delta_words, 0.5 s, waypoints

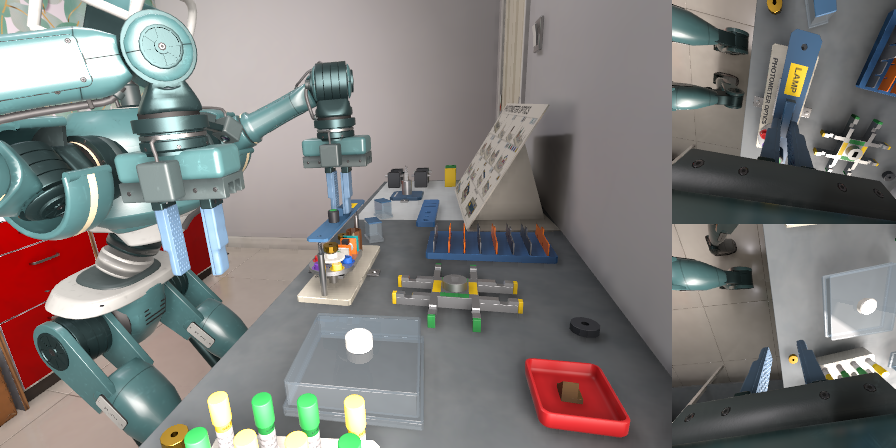R -160 145 381, 0 100 0, 99 0 -17, 36. L -4 166 661, 0 100 0, 95 0 -30, 11. Base. Camera 290, -2 29 96, 100 8 0

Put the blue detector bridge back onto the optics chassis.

R right 0 L down 5 near 1 tipaway 0 close 11 B500500500
